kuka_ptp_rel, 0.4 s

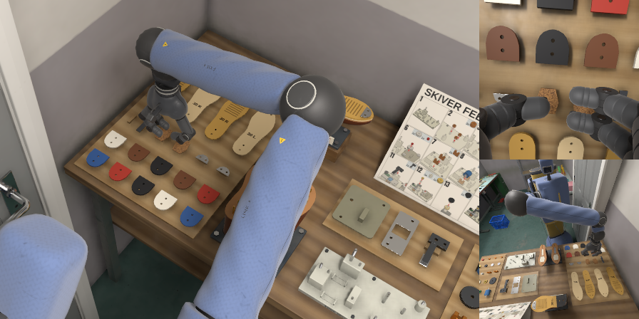R joints 118 12 -117 93 -68 26 96, 784 43 89, -1 -1 -100, 28 96 -1, 19, tips 0 -21 159, 15 20 160, -15 20 160. Torso joints 501. Base. Camera -167 -329 1384, 58 10 -81, 28 -96 8

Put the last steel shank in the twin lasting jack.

PTP_REL {A1 -3.35, A2 -7.94, A3 -0.85, A4 -11.15, A5 0.26, A6 1.74, A7 -2.28}
SET_torso({t1 0.8})
